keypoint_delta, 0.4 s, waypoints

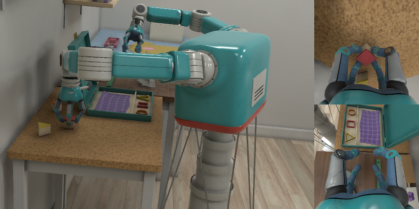R -73 459 1982, -9 70 -71, -76 41 50, 46, tips 0 -30 123, 29 0 123, 0 30 123, -30 0 123. L -249 602 1459, 0 100 0, 99 0 11, 32, tips 0 22 123, 23 0 123, 0 -23 123, -23 0 123. Base. Camera 634, 3 33 94, 100 -10 0

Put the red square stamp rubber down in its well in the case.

R500500500t500500500i500500499m500500500r499500500 L500500500480500498520500502t500472483i463500475m500537475r536500474 B500500500
